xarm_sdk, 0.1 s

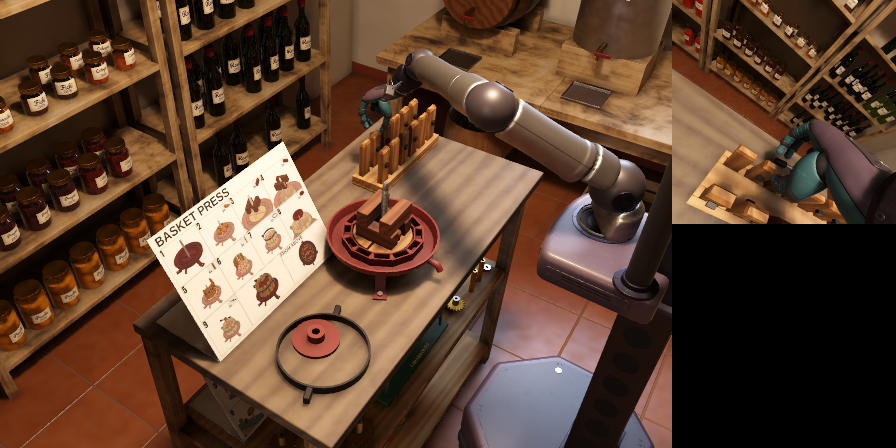R 700 -15 155, 0 1 -100, 100 3 0, 30, tips 15 24 124, 23 69 125, 6 69 125, -10 40 66, -21 39 60. Base. Camera -141 1279 1119, 46 -61 -65, -80 -60 0
arm.set_servo_cartesian([699.5, -15.3, 155.3, 179.9, -0.3, 91.7])
arm.set_gripper_position(263)
arm.move_thumb(14.9, 24.3, 124.2)
arm.move_index(23.4, 68.9, 125.0)
arm.move_middle(6.3, 69.1, 125.0)
arm.move_ring(-9.9, 40.2, 66.2)
arm.move_little(-21.4, 38.8, 59.8)
base.move(0.0, 0.0, 0.0)

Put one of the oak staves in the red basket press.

arm.set_servo_cartesian([699.6, -15.0, 154.4, 179.8, -0.1, 91.6])
arm.move_thumb(15.5, 24.4, 123.9)
arm.move_index(23.7, 69.3, 125.1)
arm.move_middle(6.2, 69.5, 124.8)
arm.move_ring(-9.9, 40.2, 66.3)
arm.move_little(-21.1, 38.8, 59.9)
base.move(-0.1, 0.1, 0.0)
